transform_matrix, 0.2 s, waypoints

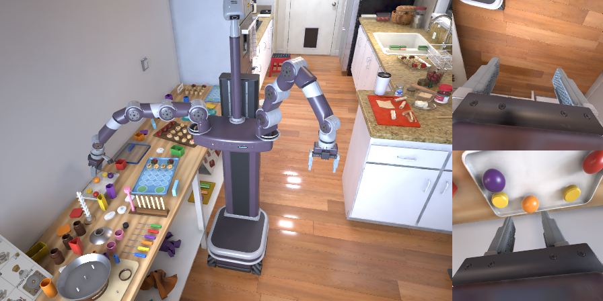R 280 -767 85, 1 -34 -94, 100 5 0, 47. L 297 456 293, 0 0 -100, 0 100 0, 94. Base. Camera 1411 318 1154, -79 -21 -58, -23 97 -5
right matrix: -0.043 0.999 0.014 0.280 0.938 0.045 -0.343 -0.767 -0.343 -0.002 -0.939 0.085; gripper: 0.047
left matrix: -1.000 0.000 -0.002 0.297 0.000 1.000 -0.001 0.456 0.002 -0.001 -1.000 0.293; gripper: 0.094
base: 0.000 0.000 0.000

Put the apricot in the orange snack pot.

right matrix: -0.007 1.000 0.005 0.287 0.932 0.008 -0.363 -0.777 -0.363 0.002 -0.932 0.074
